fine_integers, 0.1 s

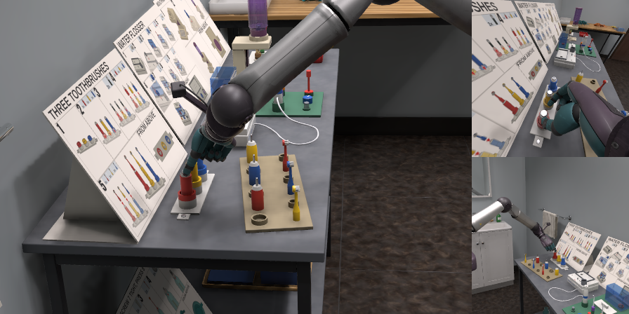R 740 -99 95, 49 -17 -86, -34 -94 -1, 15, tips 15 25 124, 15 68 125, 7 44 73, -10 40 64, -21 39 59. Base. Camera 817 1308 718, -11 -91 -40, -99 14 -5
74043,-9896,9529,29014,-5129,8065,1544,1495,2537,12429,1545,6783,12538,658,4379,7299,-988,4040,6381,-2147,3947,5902,0,0,0

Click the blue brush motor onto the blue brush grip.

69219,-11581,10959,29177,-4630,8095,1934,1495,2036,12429,1545,7283,12538,658,4384,7425,-990,4041,6506,-2124,3940,5946,-1,-11,0
